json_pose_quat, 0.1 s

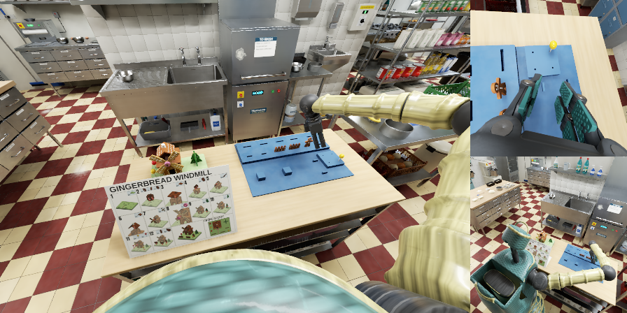R 742 -545 991, -19 -44 -88, -95 31 6, 36. Base. Head -8 45. Camera 131 -12 1566, 70 -10 -71, -14 -99 0
{"arm": {"position": [0.742, -0.545, 0.991], "rotation": [0.214, 0.574, -0.781, 0.122], "gripper": 0.036}, "base": [0.000, 0.000, 0.000], "head": [-0.136, 0.788]}

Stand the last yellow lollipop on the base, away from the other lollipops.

{"arm": {"position": [0.735, -0.587, 0.945], "rotation": [0.221, 0.509, -0.823, 0.119]}, "head": [-0.138, 0.788]}
